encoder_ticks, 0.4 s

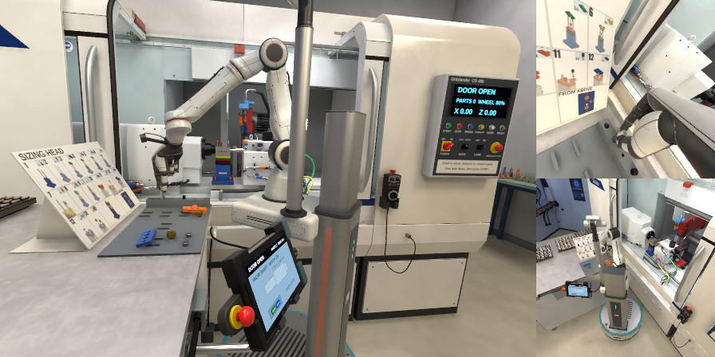R joints -42 5 128 -66 49 90, 490 239 1013, 1 1 -100, 93 -37 0, 0, tips 22 52 177, 23 82 178, 9 62 95, -14 58 84, -30 58 76. Torso joints 582. Base. Camera -393 911 1273, 49 -85 -20, -86 -51 4
1574,2101,3502,1296,2601,3073,0,22,52,177,23,82,178,9,62,95,-14,58,84,-30,58,76,582,0,0,2048

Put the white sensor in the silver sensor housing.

1574,2073,3489,1322,2632,3017,0,22,62,174,24,73,175,9,63,89,-14,59,81,-30,59,73,582,0,0,2048
